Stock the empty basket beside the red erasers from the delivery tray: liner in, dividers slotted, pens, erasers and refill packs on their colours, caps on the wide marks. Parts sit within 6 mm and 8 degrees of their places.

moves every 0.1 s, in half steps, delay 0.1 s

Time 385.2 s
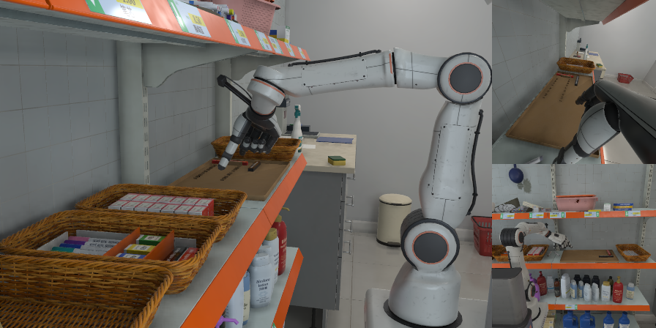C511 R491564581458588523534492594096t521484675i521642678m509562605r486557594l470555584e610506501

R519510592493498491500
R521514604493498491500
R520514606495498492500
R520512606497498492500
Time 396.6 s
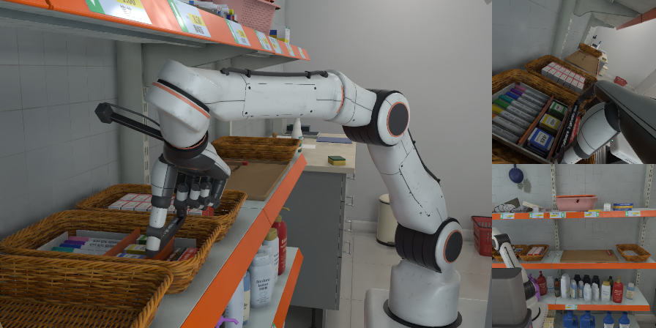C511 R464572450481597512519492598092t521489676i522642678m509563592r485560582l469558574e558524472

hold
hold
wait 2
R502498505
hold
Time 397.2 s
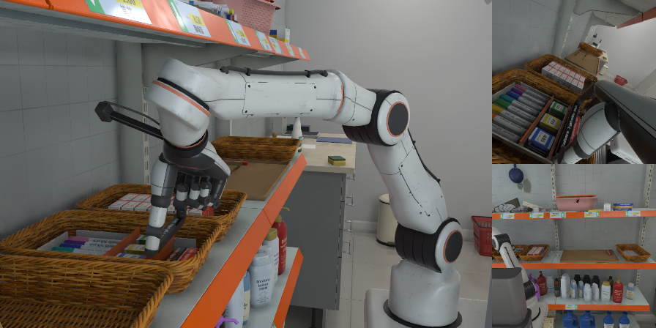C511 R464572450481597511519493598092t521489676i522642678m509563592r485560582l469558574e558523472

R503498503
hold
hold
R503502503496500500500
R504506506491500501500
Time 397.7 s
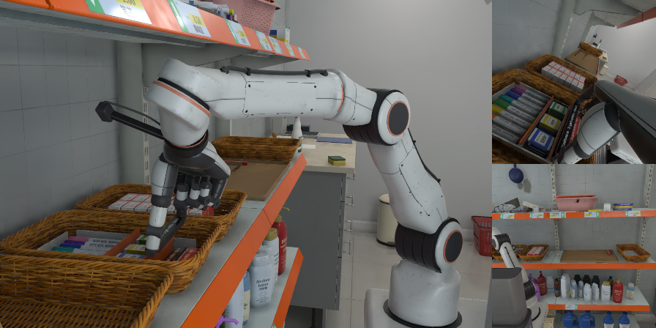C511 R464572450481598511519493598092t521489676i522642678m509563592r485560582l469558574e558523472

R504512506490500503500
R503518503493500502500
R502518501496500500500
R502516501
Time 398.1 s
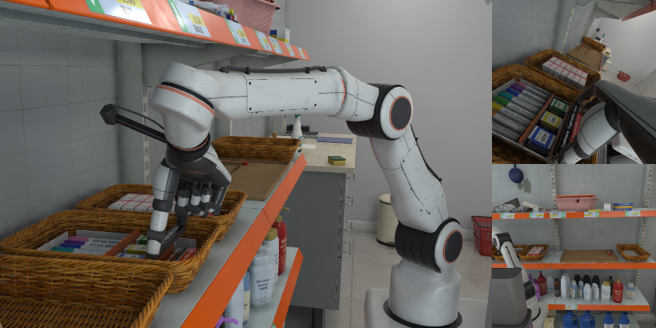C511 R464576450480598505519499598092t521489676i522643678m509563592r485560582l469558574e560521474

R503508503
Rt499506501i500494501
Rt500502501i500498501
Rt500499500i500501500
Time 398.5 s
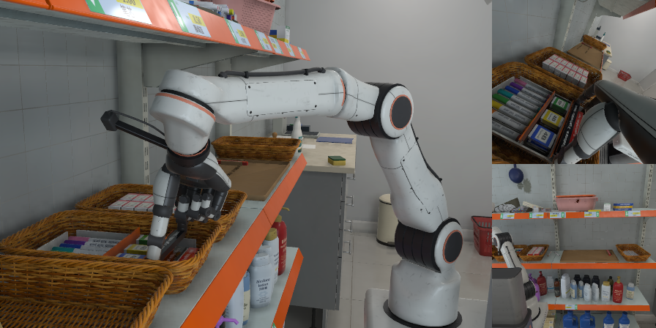C511 R465577451480598504519500598092t521489676i522643678m509563592r485560582l469558574e560521475

Ri500501500
Rt500499500i500501500
Rt500498499i500502499
Rt500496499i500505499m500500502r500499502l500499502
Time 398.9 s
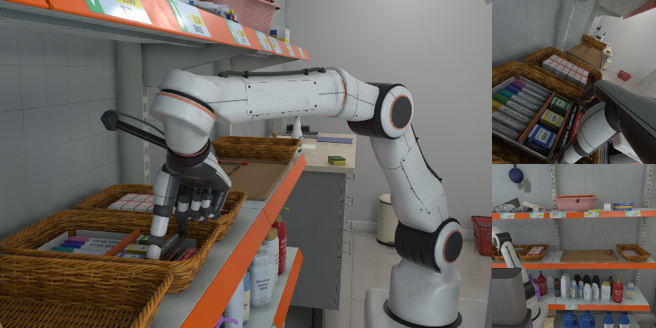C511 R465577451480598504519500598096t521487676i521645677m509563592r485560582l469558574e560521475

Ri500505498m500499507r500500504
Ri500506498m500500509r500499505l501496505
Ri500503499m500500508r500500505l502497505
Rm500500506r500501505
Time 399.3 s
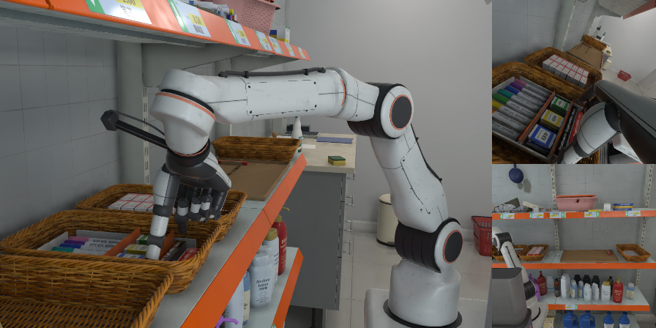C511 R465577450480598504519500598099t521484675i522645677m509562600r486559587l469555578e560521475

Rm500499504r500500503l501500503
Rr500500503l500500502
Rm500500501r500499502l500500502
Rm500500501r500499502l500500502
Rl500501502
Rr500499502
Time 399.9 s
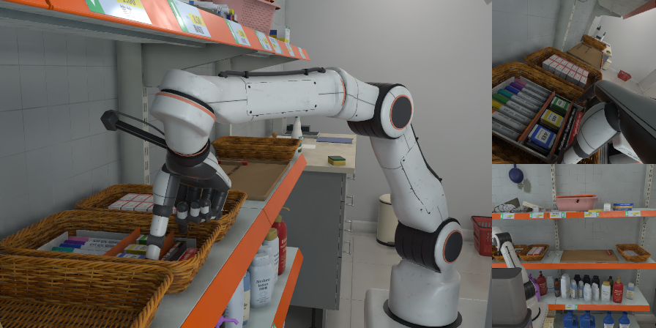C511 R465577450480598504519500598099t521484675i521647677m509562605r486558593l470555584e560521475

hold
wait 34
R502480501504500500500
R503462499509500499500
R503458497516500497500
